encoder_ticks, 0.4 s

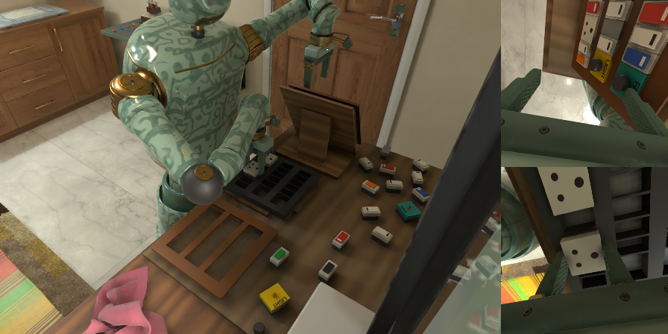R joints 86 17 -86 127 -147 123 155, 336 -28 69, 0 0 -100, 100 0 0, 45. L joints 156 69 -119 134 154 -114 99, 363 287 250, 0 0 -100, 0 -100 0, 110. Torso joints 213. Base. Camera 814 -682 740, -46 62 -64, 80 60 -1
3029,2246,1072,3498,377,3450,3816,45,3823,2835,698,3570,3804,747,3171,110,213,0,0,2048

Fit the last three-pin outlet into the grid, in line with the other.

3015,2248,1058,3493,362,3437,3818,35,3823,2835,698,3570,3804,747,3171,110,213,0,0,2048
